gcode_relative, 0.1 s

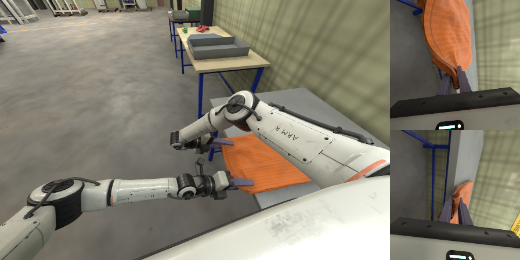R 444 -290 814, -13 -93 -35, -5 -35 93, 16. L 254 -274 815, -13 -92 -36, -6 -36 93, 17. Base. Head -17 49. Camera 145 -23 1338, 63 -20 -75, -30 -96 0

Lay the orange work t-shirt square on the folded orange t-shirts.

T1 G91 G1 X0.0 Y0.0 Z0.0 A0.0 B0.0 C0.0 S10.2
T2 G91 G1 X0.2 Y-0.2 Z-0.8 A0.0 B0.0 C0.0 S10.7
